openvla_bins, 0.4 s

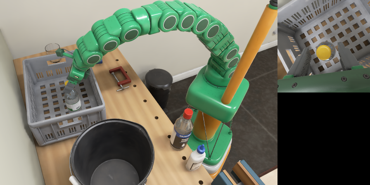R -294 -35 988, -54 56 63, 0 -75 66, 62. Camera 950, 5 -66 -75

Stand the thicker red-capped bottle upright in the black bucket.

166 117 102 127 120 120 200
